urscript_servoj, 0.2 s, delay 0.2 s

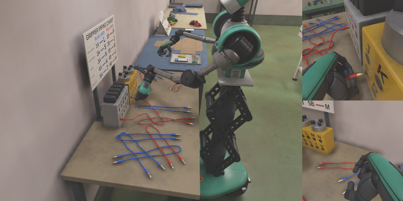R joints -10 50 16 109 77 -63 11, 433 -331 180, -1 50 -87, 100 3 0, 13, tips 17 27 107, 17 66 108, 6 43 74, -10 40 66, -22 39 60. L joints 42 -3 -51 54 -12 -96 146, 567 83 36, 46 0 -89, 9 -99 5, 2, tips 17 -34 106, 19 -57 108, 7 -46 62, -10 -44 56, -22 -42 51. Torso joints 391. Base. Camera 250 1328 818, 15 -84 -53, -99 -17 0
servoj([-0.1799, 0.8766, 0.2793, 1.9106, 1.3438, -1.0994, 0.1885]) # right
rq_move(221) # right
set_thumb([0.017, 0.027, 0.107]) # right
set_index([0.017, 0.066, 0.108]) # right
set_middle([0.006, 0.043, 0.074]) # right
set_ring([-0.010, 0.040, 0.066]) # right
set_little([-0.022, 0.039, 0.060]) # right
servoj([0.7396, -0.0579, -0.8881, 0.9343, -0.2043, -1.6696, 2.5440]) # left
rq_move(250) # left
set_thumb([0.017, -0.034, 0.106]) # left
set_index([0.019, -0.057, 0.108]) # left
set_middle([0.007, -0.046, 0.062]) # left
set_ring([-0.010, -0.044, 0.056]) # left
set_little([-0.022, -0.042, 0.051]) # left
set_torso([0.391])
set_base([0.000, 0.000, 0.0000])

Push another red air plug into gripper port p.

servoj([-0.1757, 0.8774, 0.2751, 1.9076, 1.3434, -1.0994, 0.1891]) # right
set_thumb([0.017, 0.027, 0.106]) # right
set_middle([0.006, 0.043, 0.075]) # right
set_ring([-0.010, 0.041, 0.066]) # right
servoj([0.8017, -0.0875, -0.9234, 0.8298, -0.1547, -1.6454, 2.5950]) # left
rq_move(255) # left
set_thumb([0.020, -0.049, 0.099]) # left
set_index([0.022, -0.043, 0.100]) # left
set_ring([-0.010, -0.044, 0.055]) # left
set_little([-0.021, -0.043, 0.050]) # left
set_base([0.000, 0.000, 0.0003])
